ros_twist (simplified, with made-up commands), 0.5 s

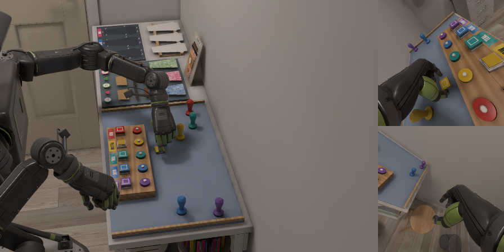R 325 -382 1029, 0 0 -100, 99 -13 0, 27, tips 15 18 124, 15 76 126, 6 43 74, -10 40 66, -22 39 59. L 525 54 836, -1 -1 -100, -5 100 -1, 26, tips 15 -18 124, 15 -75 125, 7 -43 74, -10 -40 66, -21 -39 59. Base. Camera 368 -1354 2046, 14 77 -62, 98 -17 1

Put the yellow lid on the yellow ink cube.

right_twist: {linear: {x: 0.000, y: 0.000, z: 0.000}, angular: {x: 0.00, y: 0.00, z: 0.00}}
right_gripper: {position: 0.026}
right_thumb: {thumb_x: 0.000, thumb_y: 0.000, thumb_z: 0.000}
right_index: {index_x: 0.000, index_y: 0.000, index_z: 0.000}
right_middle: {middle_x: 0.000, middle_y: 0.000, middle_z: 0.000}
right_ring: {ring_x: 0.000, ring_y: 0.000, ring_z: 0.000}
right_little: {little_x: 0.000, little_y: 0.000, little_z: 0.000}
left_twist: {linear: {x: 0.000, y: 0.000, z: -0.020}, angular: {x: 0.00, y: 0.00, z: 0.00}}
left_gripper: {position: 0.026}
left_thumb: {thumb_x: 0.000, thumb_y: 0.000, thumb_z: 0.000}
left_index: {index_x: 0.000, index_y: 0.000, index_z: 0.000}
left_middle: {middle_x: 0.000, middle_y: 0.000, middle_z: 0.000}
left_ring: {ring_x: 0.000, ring_y: 0.000, ring_z: 0.000}
left_little: {little_x: 0.000, little_y: 0.000, little_z: 0.000}
cmd_vel: {linear: {x: 0.000, y: 0.000}, angular: {z: 0.000}}
